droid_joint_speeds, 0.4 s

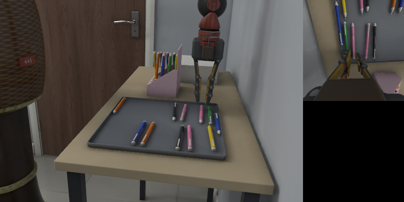R joints -17 63 15 66 0 37 94, 710 213 54, -1 -1 -100, -97 -23 1, 17. Torso joints 419. Base. Camera 893 -656 347, -36 87 -34, 92 39 2

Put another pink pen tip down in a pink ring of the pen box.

[-0.02, 0.08, 0.02, -0.05, 0.02, -0.08, 0.02, 0.87, 0.000, 0.000, 0.000, 0.000]
